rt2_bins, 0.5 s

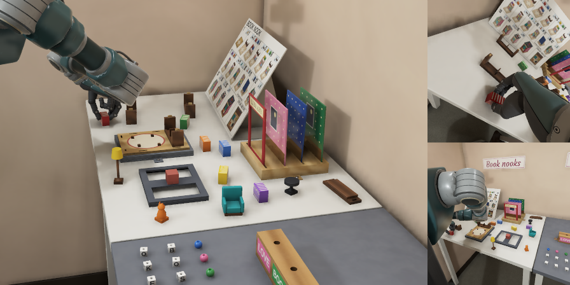R 440 164 827, 0 0 -100, 89 -46 0, 17, tips 14 31 125, 24 61 126, 6 63 125, -10 40 61, -21 40 55. Base. Camera -440 -1279 1462, 62 67 -40, 74 -68 1

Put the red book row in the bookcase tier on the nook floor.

0 131 114 149 129 127 126 249 128 128 128 128 128 128 128 128 128 128 129 126 128 129 126 128 128 128
